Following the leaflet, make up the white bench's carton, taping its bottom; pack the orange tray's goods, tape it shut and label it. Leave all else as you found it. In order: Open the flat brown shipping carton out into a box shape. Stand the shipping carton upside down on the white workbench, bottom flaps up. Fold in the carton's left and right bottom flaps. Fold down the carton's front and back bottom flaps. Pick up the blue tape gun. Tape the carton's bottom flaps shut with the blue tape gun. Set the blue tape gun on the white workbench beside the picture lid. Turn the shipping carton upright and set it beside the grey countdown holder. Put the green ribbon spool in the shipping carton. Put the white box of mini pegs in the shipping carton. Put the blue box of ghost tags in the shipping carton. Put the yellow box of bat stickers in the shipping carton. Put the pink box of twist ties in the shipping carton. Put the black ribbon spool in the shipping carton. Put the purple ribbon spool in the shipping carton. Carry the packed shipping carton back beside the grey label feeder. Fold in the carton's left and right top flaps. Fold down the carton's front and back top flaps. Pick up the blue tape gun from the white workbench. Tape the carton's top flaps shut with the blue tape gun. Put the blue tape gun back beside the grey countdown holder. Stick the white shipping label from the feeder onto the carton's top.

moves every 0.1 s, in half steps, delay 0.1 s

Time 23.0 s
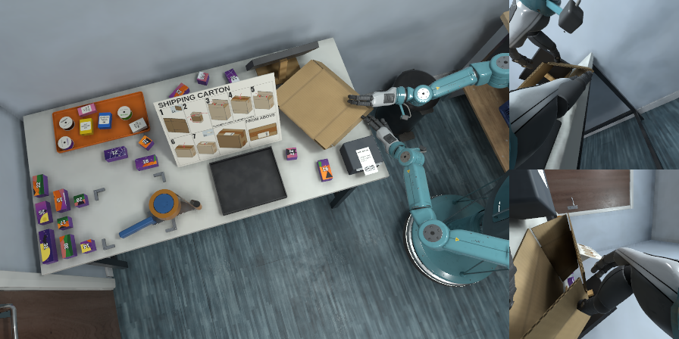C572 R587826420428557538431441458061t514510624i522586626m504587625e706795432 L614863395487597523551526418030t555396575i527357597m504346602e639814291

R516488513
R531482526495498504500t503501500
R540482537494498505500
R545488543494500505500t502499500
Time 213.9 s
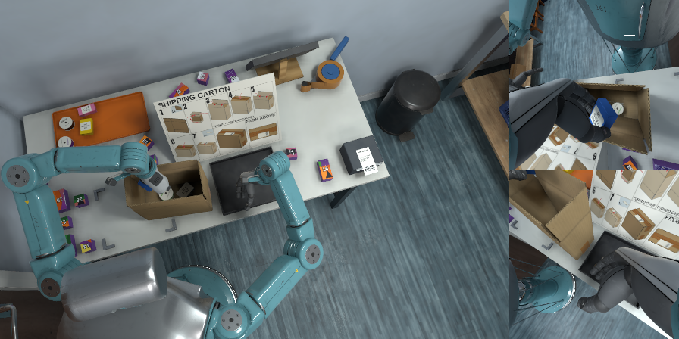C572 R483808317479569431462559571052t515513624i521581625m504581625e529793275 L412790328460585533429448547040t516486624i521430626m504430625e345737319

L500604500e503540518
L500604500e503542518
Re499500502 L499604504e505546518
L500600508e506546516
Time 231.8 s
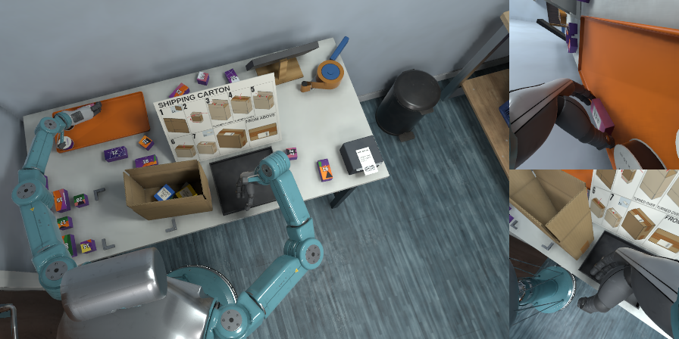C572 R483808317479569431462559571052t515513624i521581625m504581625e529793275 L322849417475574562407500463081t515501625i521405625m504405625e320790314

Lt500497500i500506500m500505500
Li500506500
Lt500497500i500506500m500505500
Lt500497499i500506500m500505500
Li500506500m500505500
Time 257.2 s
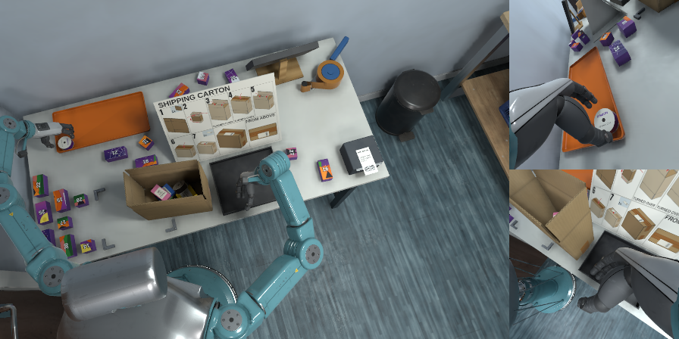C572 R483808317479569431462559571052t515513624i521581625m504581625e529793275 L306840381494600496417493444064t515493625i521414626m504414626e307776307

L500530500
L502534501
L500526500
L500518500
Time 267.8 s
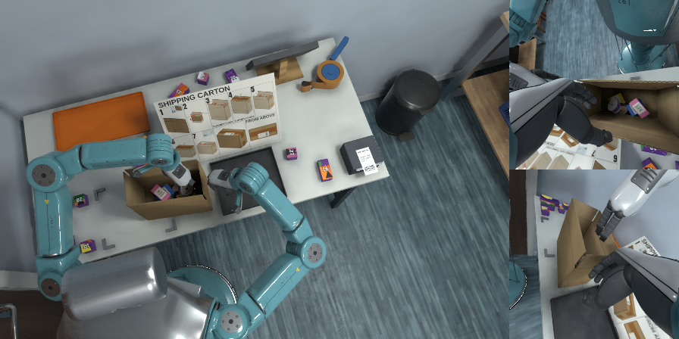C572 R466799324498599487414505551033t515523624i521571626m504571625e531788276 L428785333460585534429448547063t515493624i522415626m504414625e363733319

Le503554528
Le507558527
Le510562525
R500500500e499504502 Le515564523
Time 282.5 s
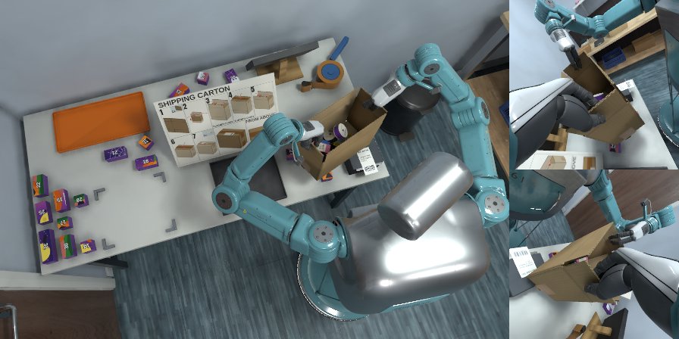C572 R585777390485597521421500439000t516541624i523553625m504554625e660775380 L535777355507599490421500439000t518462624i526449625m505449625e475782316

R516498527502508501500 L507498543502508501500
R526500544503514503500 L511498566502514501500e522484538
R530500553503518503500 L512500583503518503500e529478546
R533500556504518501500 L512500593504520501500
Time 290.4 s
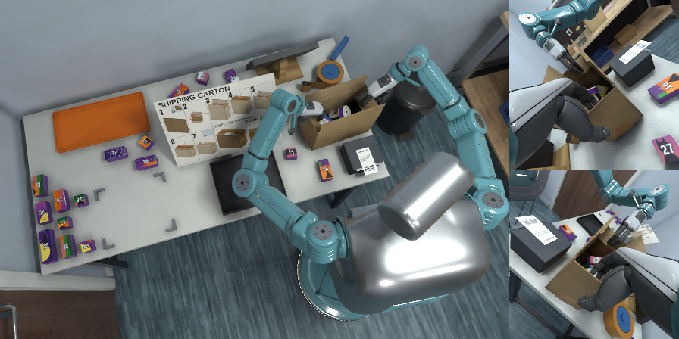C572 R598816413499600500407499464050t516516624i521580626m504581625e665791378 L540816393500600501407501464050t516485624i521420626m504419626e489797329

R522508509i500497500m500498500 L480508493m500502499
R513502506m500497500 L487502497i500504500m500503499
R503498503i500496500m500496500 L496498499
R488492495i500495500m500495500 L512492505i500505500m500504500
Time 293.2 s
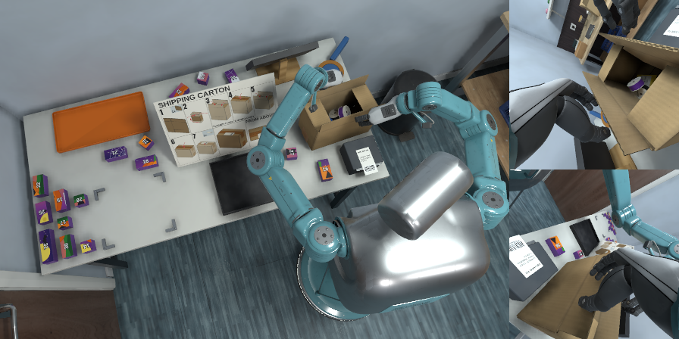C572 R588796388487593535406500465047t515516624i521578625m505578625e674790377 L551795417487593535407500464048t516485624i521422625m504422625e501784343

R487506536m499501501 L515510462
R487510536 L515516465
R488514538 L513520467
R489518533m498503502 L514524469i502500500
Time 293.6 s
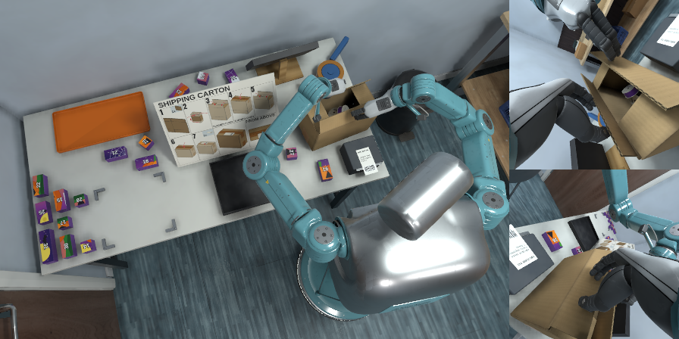C572 R585797393487593534407500464046t515516624i521578625m506576624e671791377 L553796411486593535407500463048t516485624i519422625m504422625e497787341

R492522527m497504502 L511528472
R493526523 L510530477
R496528520m497504502 L507532483i504500500
R497530516m497504502 L506534487i505501500
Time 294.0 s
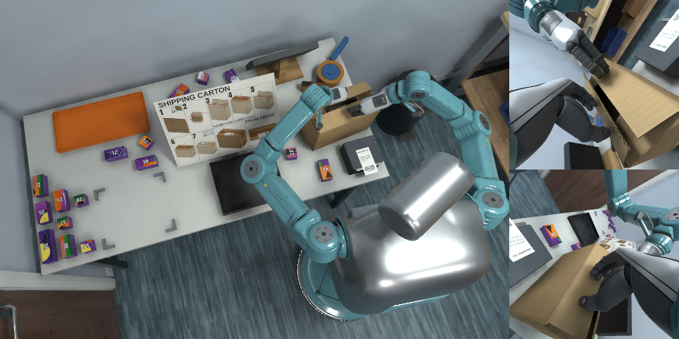C572 R583801398486593534407500464047t515516624i521578625m504577625e669792377 L555801406487592536407501463049t516485624i518421625m504422625e495790338

R498532511m498504501 L504536490
R501530508m499504501 L502532494
R501530508m501501500 L500526500i504500501
Ri500502500m502498499 L499518502i503500501
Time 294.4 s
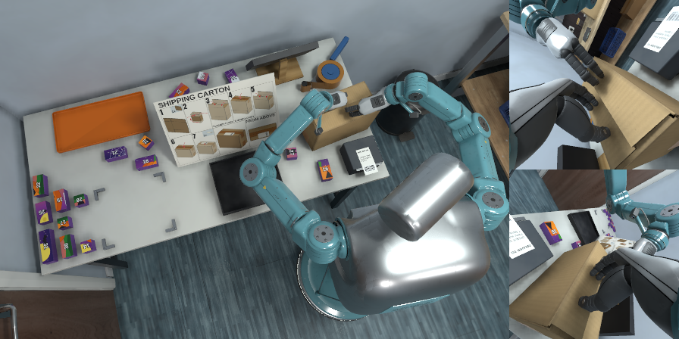C572 R583805399485593535407498464048t515516624i521577625m502581626e670794376 L556805404488592536407502464048t516485624i521422625m504422625e495793336

R500516506i501502501 L497516500
R503496503 L496496505
R505470497 L495470509
R506444487i501502501 L493442517
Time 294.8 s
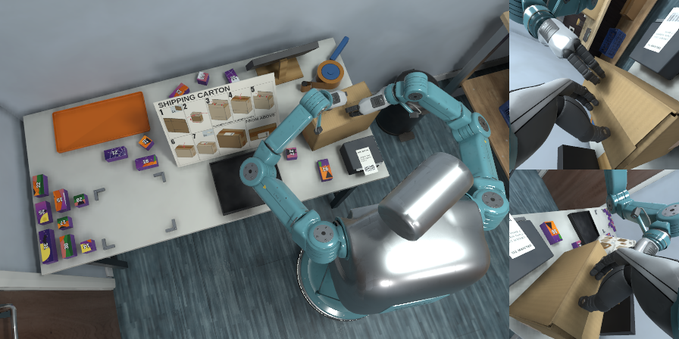C572 R583804399486593534407499464048t515516624i521578625m504579625e670794376 L556804405488593535407501464048t516485624i523422626m504422625e495793337

R509430478501500498500i500501500 L491426522
R507428483i500499500 L495426517
R504438490 L496436510i498500500
R501462496 L499462504i497500500
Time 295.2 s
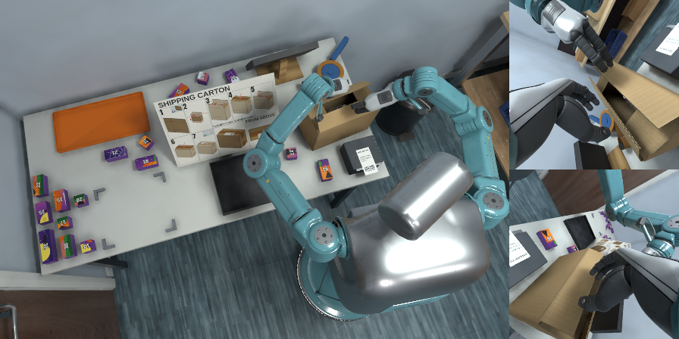C572 R584790396486593535407500464048t515515624i521579626m504579625e669787378 L555789408487593535407500464048t516485624i524422626m504422625e498784342

L499486502
R500498500 L500498500
hold
R502498501500502500500t500502500i500497499m500498500
R514494505497514497500t501504500m500499500e513486501
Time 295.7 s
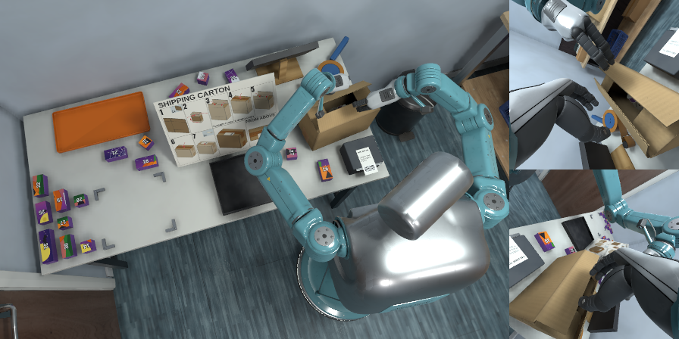C572 R584786395487593535407500464048t515515624i522578626m504579625e667784379 L554786409487593535407500464048t516485624i521422626m504422625e499781343

R530488511494528495500t501514498i499491498m500496499
R540486512494536492500t500501500i499500500m500499500
R548490513494538492500t500510498i500493499m500496499
R553496512495536493500t500494501i500503501m500499501
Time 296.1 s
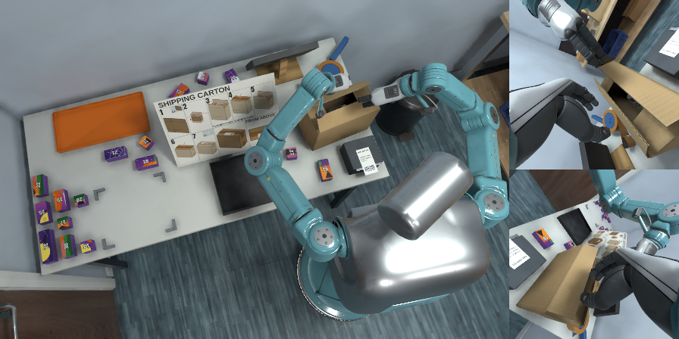C572 R590784397496594533402502481035t516524624i521572624m504576625e671780379 L554786409487593535407500464048t516485624i521422626m504422625e499781343

R559500515494536495500
R565504514495538496500
R569508513498538496500t500497500
R573514514498538496500
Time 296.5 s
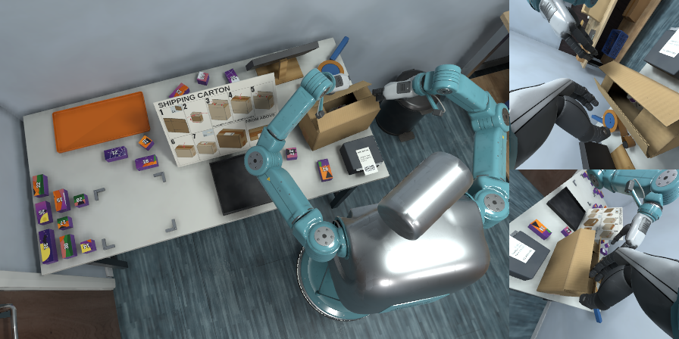C572 R603784400508595529401506508040t515519624i521574625m504575626e679778377 L554786409487593535407500464048t516485624i521422626m504422625e499781343

R577516515498538496500
R582520516500538497500
R585524516498538499500
R589528514500538500500
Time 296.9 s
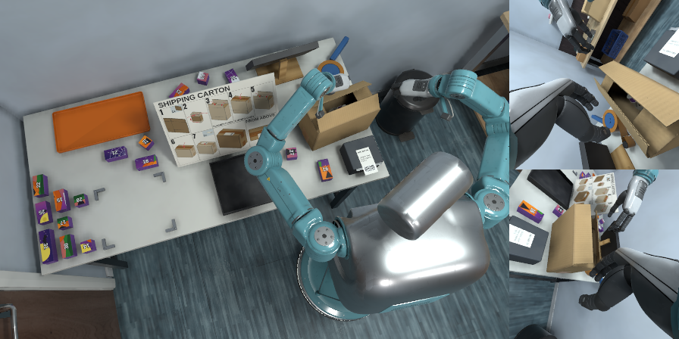C572 R620787403518595525407508536041t515518624i521575625m504575626e691780372 L554786409487593535407500464048t516485624i521422626m504422625e499781343

R592530517500538500500
R595532517502538501500
R596534518502538501500
R599534518503538503500
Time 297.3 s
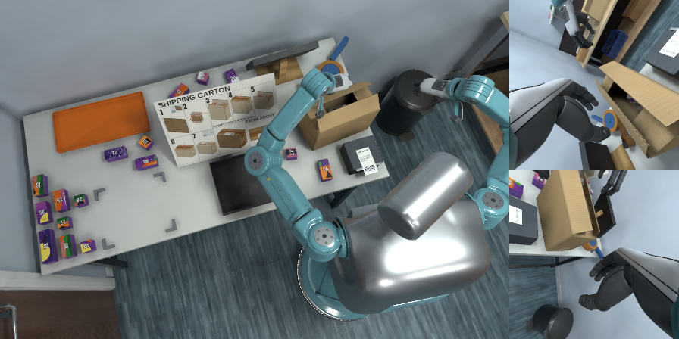C572 R640794406523595519421507560041t515518624i521575625m504575626e706782363 L554786409487593535407500464048t516485624i521422626m504422625e499781343

R599536518502538504500
R600538519502538504500
R602540520503538505500
R602542520503536508500
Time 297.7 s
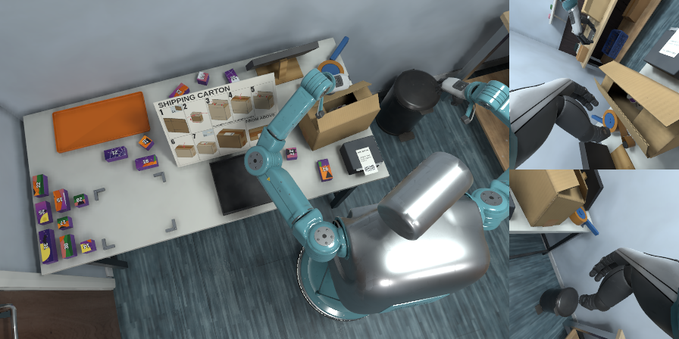C572 R661801410525596513441505580041t515518624i521575625m504575626e719782349 L554786409487593535407500464048t516485624i521422626m504422625e499781343

R603542519503536508500
R602540520501536508500
R601540522502536510500
R599542521502538510500
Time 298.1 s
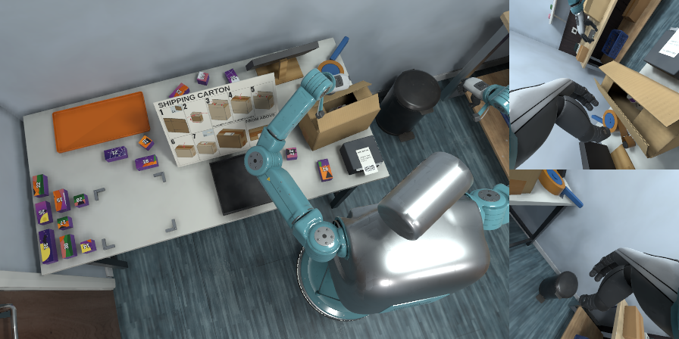C572 R683810414522597508464500593041t515518624i521575625m504575626e728777334 L554786409487593535407500464048t516485624i521422626m504422625e499781343

R599542521501538511500
R598540522502536513500
R596540524501534514500
R594538524501534514500
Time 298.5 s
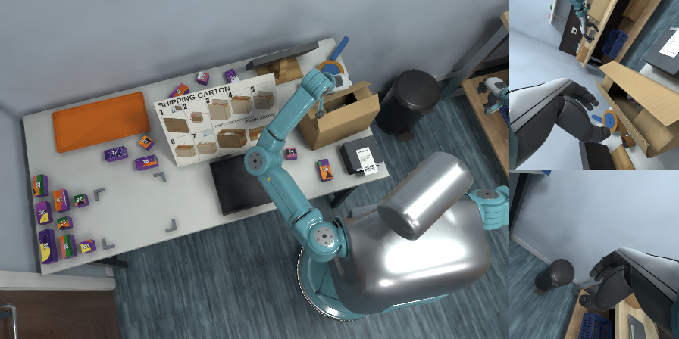C572 R704819419515599504491497600041t515518624i521575625m504575626e731772327 L554786409487593535407500464048t516485624i521422626m504422625e499781343

R591536524499536513500
R588536524498536514500
R581532523500532516500
R553520515499520510500
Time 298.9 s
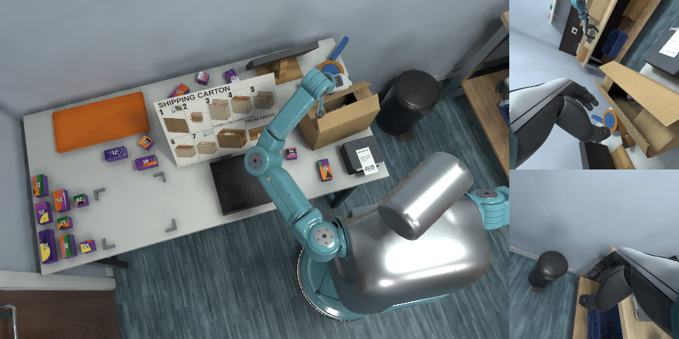C572 R723827424505600500517499598041t515518624i521575625m504575626e730774328 L554786409487593535407500464048t516485624i521422626m504422625e499781343

R520508504500508503500
hold
hold
hold
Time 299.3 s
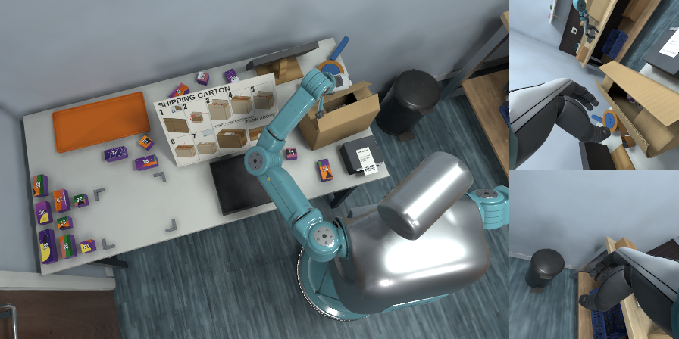C572 R730830426500600500526500596041t515518624i521575625m504575626e730776330 L554786409487593535407500464048t516485624i521422626m504422625e499781343

B499498504
B498495510
B497491518
B496486527
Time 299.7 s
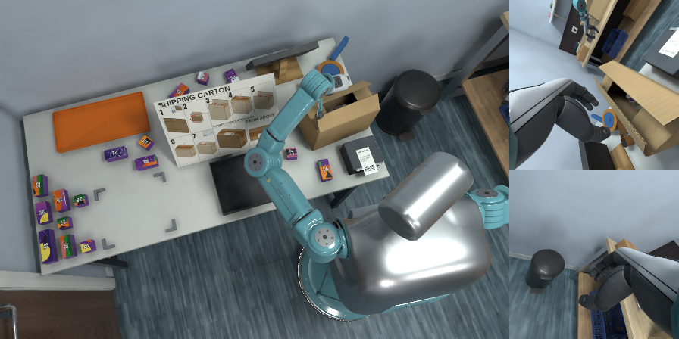C572 R729830427500600500525500597041t515518624i521575625m504575626e730776331 L554786408486593535407500464048t516485624i521422626m504422625e499781341

B494482535
B493479542
B492476548
B491472554
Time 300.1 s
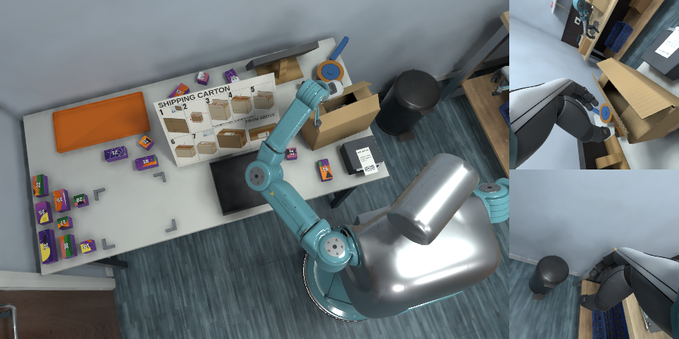C572 R720830439500600500515500599041t515518624i521575625m504575626e731776343 L547786401483593533411500454048t516485624i521422626m504422625e500781329

B490469560
B490466565
B490464570
B489462574
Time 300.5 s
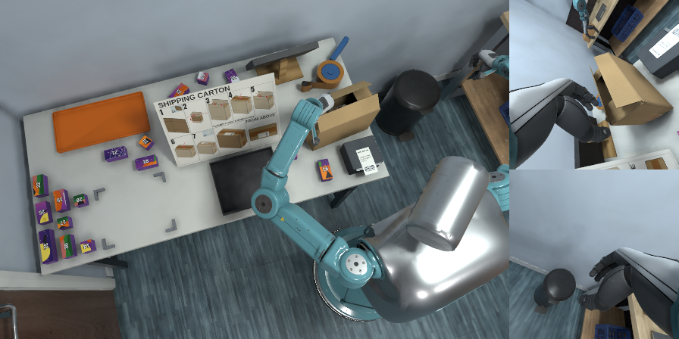C572 R701830456500600500496500600041t515518624i521575625m504575626e729776365 L539786388477593529421500438048t516485624i521422626m504422625e505781308

B489461576
B489460578
B488459580
B488458581
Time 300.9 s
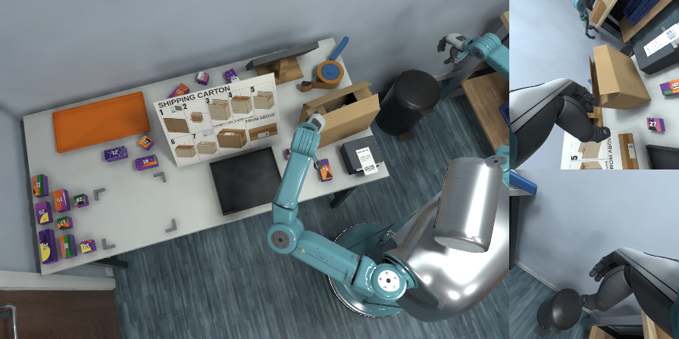C572 R673830473500600500473500596041t515518624i521575625m504575626e722776391 L531786369471593523438500422048t516485624i521422626m504422625e517781284

B488458581
B488459579
B489460577
B489461575
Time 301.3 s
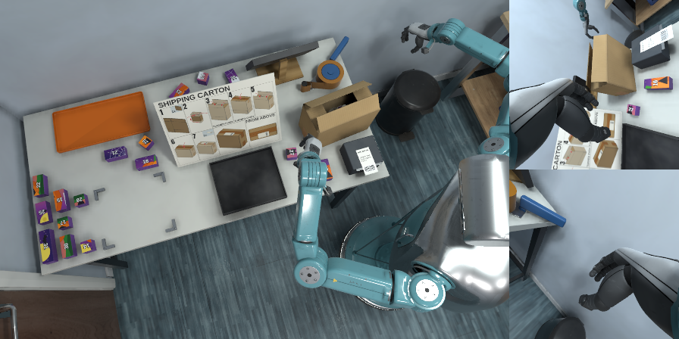C572 R640830484500600500450500587041t515518624i521575625m504575626e708776416 L528786347466593515459500409048t516485624i521422626m504422625e536781261

B489463572
B490465568
B491468563
B491471557
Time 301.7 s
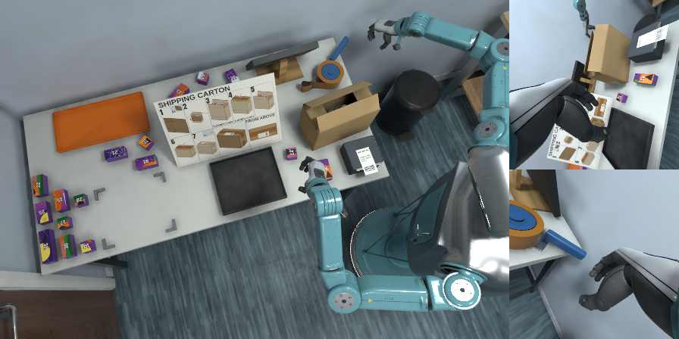C572 R609830486500600500432500573041t515518624i521575625m504575626e690776435 L531786328463593507481500402048t516485624i521422626m504422625e557781246

B492474551
B493477545
B494481538
B495484531
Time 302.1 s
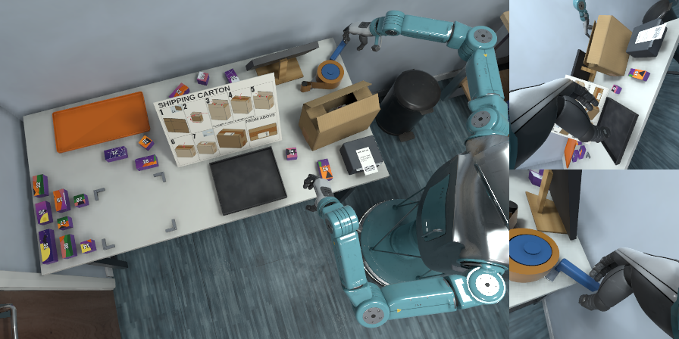C572 R586830483500600500421500561041t515518624i521575625m504575626e674776446 L535786315463593501497500400048t516485624i521422626m504422625e574781238

B496488523
B497493515
B498497507
hold
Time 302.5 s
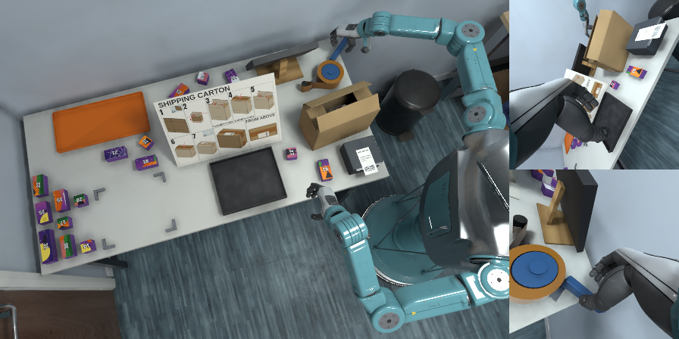C572 R576830481500600500417500555041t515518624i521575625m504575626e667776450 L537786309463593498504500400048t516485624i521422626m504422625e582781235

hold
hold
hold
hold
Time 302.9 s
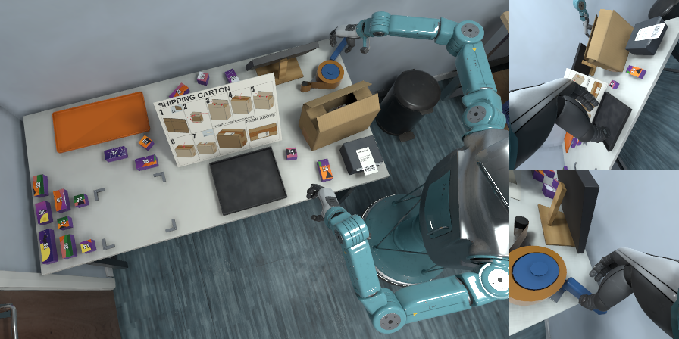C572 R575830480500600500416500555041t515518624i521575625m504575626e667776450 L537786308463593498505500400048t516485624i521422626m504422625e583781235

E490500
E469499
E439498
E408497
E380496
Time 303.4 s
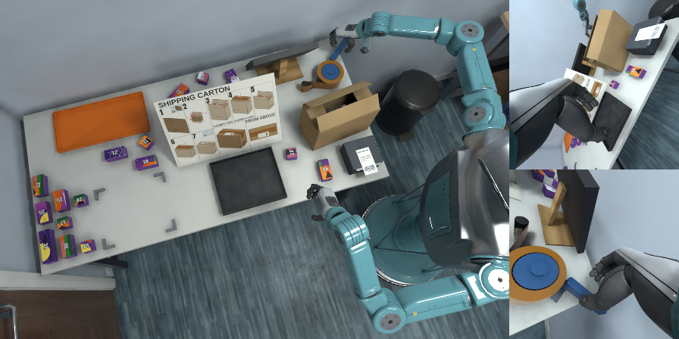C572 R575830480500600500416500555041t515518624i521575625m504575626e667776450 L537786308463593498505500400048t516485624i521422626m504422625e583781235

E360495
E350495
E350495
E359495
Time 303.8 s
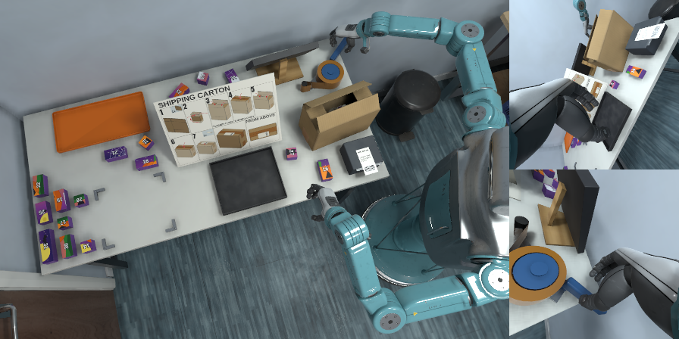C572 R575830480500600500416500555041t515518624i521575625m504575626e667776450 L537786308463593498505500400048t516485624i521422626m504422625e583781235

E378496
E405497
E439498
hold
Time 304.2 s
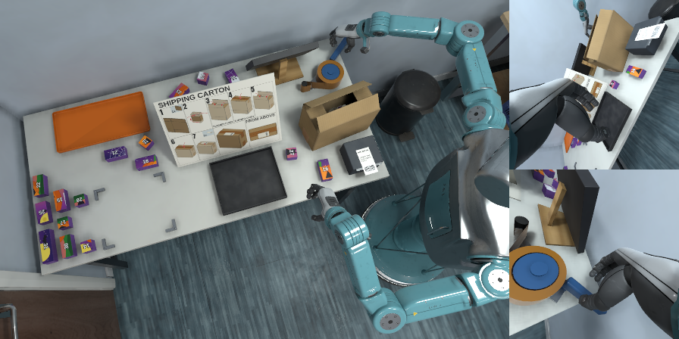C572 R575830480500600500416500555041t515518624i521575625m504575626e667776450 L537786308463593498505500400048t516485624i521422626m504422625e583781235

hold
hold
hold
hold
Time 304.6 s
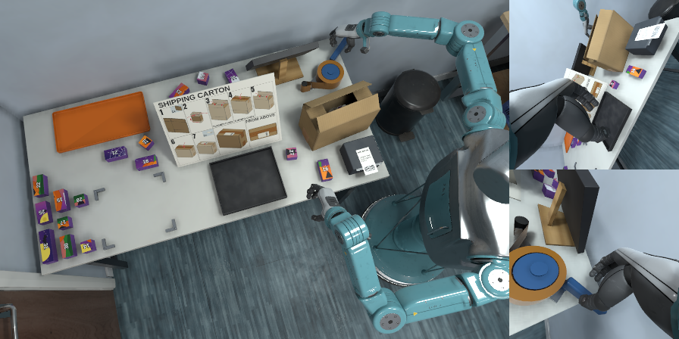C572 R575830480500600500416500555041t515518624i521575625m504575626e667776450 L537786308463593498505500400048t516485624i521422626m504422625e583781235

hold
R499506502
R495538504
R491572509
R493582507
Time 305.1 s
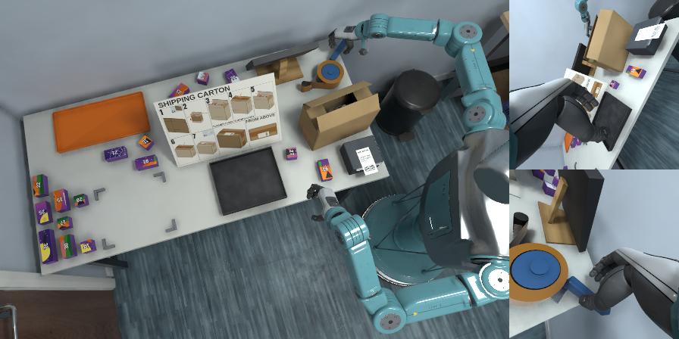C572 R575835481500600500416500555041t515518624i521575625m504575626e666777450 L537786308463593498505500400048t516485624i521422626m504422625e583781235

R498572503
R500550500
R500532500
R500518500
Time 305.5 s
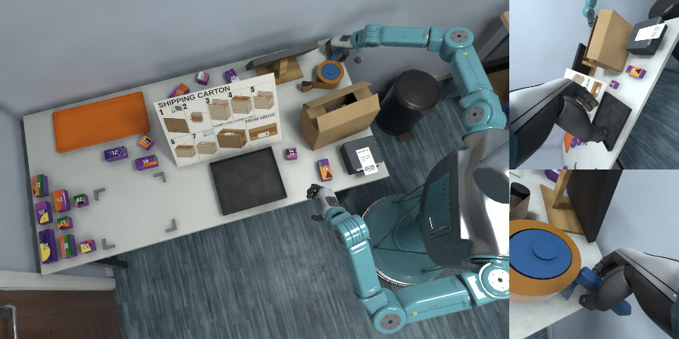C572 R574848482500600500416500555041t515518624i521575625m504575626e663783450 L537786308463593498505500400048t516485624i521422626m504422625e583781235

hold
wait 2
Rt500505500i500495500m500494500
hold
Rt500505500i500495500m500494500
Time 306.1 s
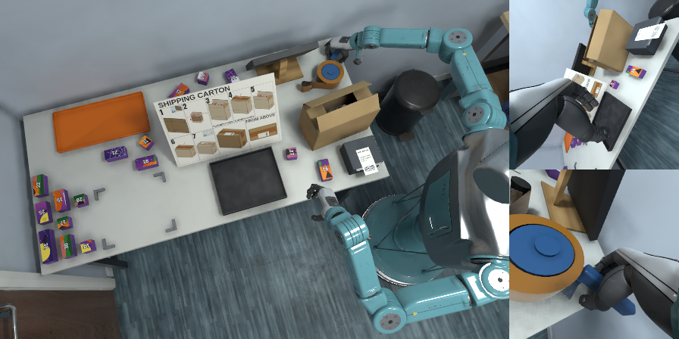C572 R574850482500600500416500555040t515519624i521574625m504574626e662784449 L537786308463593498505500400048t516485624i521422626m504422625e583781235

Rt500504500i500495500m500494500
Rt500504500i500495500m500494500
Ri500495500m500494500
Rt500504500i500495500m500497500
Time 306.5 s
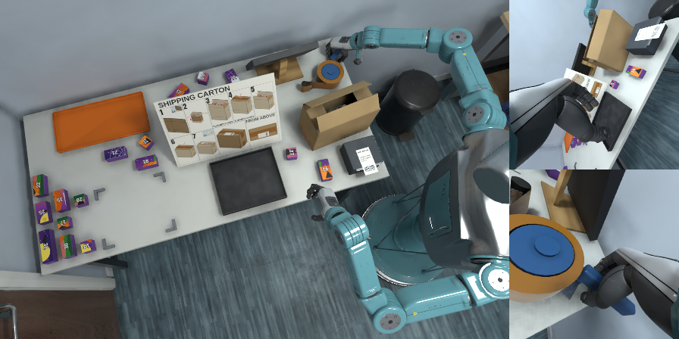C572 R574850482500600500416500555027t516525624i521567625m504566626e662784449 L537786308463593498505500400048t516485624i521422626m504422625e583781235

Rt500504500i500495500m500500499
Rt500504500i500495500
Rt499504500
Rt500507498i500494498m500496499
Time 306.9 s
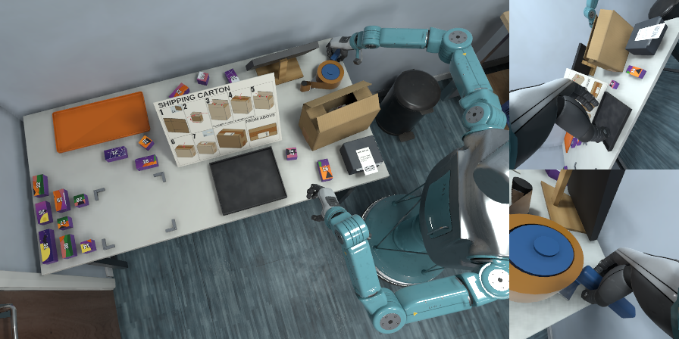C572 R574850482500600500416500555020t516528625i521562626m504564625e662784449 L537786308463593498505500400048t516485624i521422626m504422625e583781235

Rt502523492i499485494m500491497
Rt504536483i499476488m500486494
Rt505538481i499474488m501487495
Rt504531484i499476489m501489496
Rt504522488i500482492
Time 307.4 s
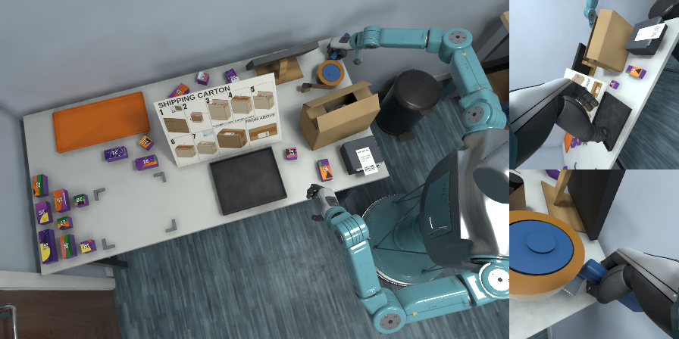C572 R574850482500600500416500555000t516546619i520553622m504553621e662784449 L537786308463593498505500400048t516485624i521422626m504422625e583781235

Rt504522488i499480491m500495499
Rt504524487i498479490m500495498
Rm500494498
R500498500499500492500t504526486i498478489
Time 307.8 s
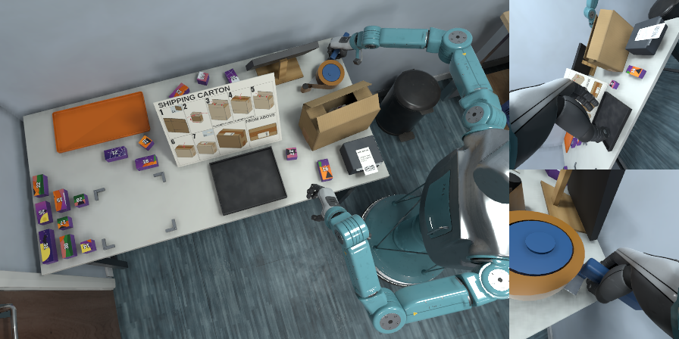C572 R574850482500600500416500555000t516546619i521553623m505550621e662784449 L537786308463593498505500400048t516485624i521422626m504422625e583781235

R503498500495500477500i498477489m500494498
R503498500492502467500t504527485
R503498500492502463500m500494497
R503496500492502463500t505528484i498476488m500494497
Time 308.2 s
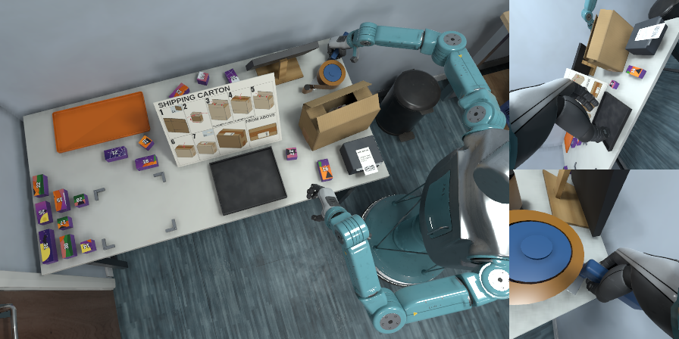C572 R575850482514599497418514555000t516546620i521553624m505548621e657788448 L537786308463593498505500400048t516485624i521422626m504422625e583781235

R504496498492504463500
R502496497493504465500i498475487m501493497
R501496498495504469500t505527484i497474487
R501496498496502478500
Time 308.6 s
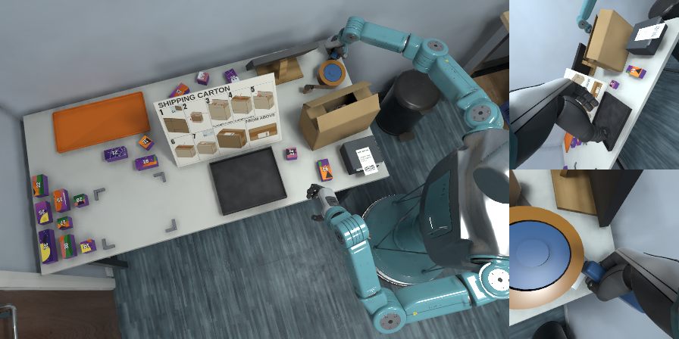C572 R577849481540591490426538556000t516548619i522553625m504547621e641791443 L537786308463593498505500400048t516485624i521422626m504422625e583781235

hold
Ri497474486
Rt504528483m499494497
hold
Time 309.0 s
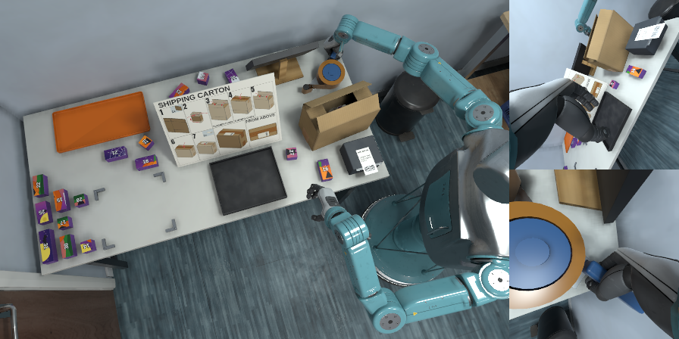C572 R577848481548587488431546556000t517548620i522553625m506546622e634790440 L537786308463593498505500400048t516485624i521422626m504422625e583781235

Rt500496499i499494497m499492493
Rt497478503i499493496m499484487
Rt497471504m500483486
Rt497467503m500486486
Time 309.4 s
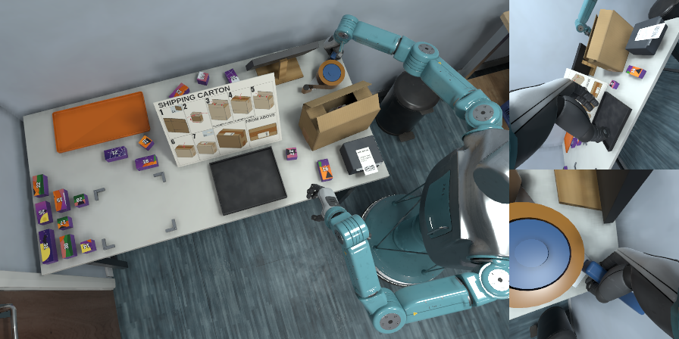C572 R577849481548587488431546556000t516542620i521551624m505541618e635790440 L537786308463593498505500400048t516485624i521422626m504422625e583781235

Rt496477501i500497498m500492489
Rt497489499i500497498m500493488
Ri500498499m500493488
Rt499501499m500493487
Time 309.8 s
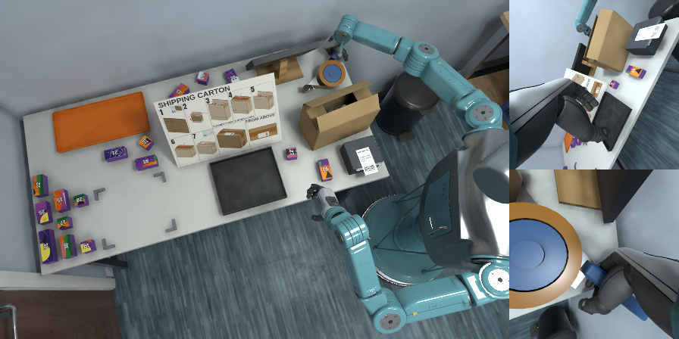C572 R577849481548587488431546556010t513511623i521545620m505527603e634790440 L537786308463593498505500400048t516485624i521422626m504422625e583781235

Rt499502500m501496489
Rm501499493
hold
Rt501502501
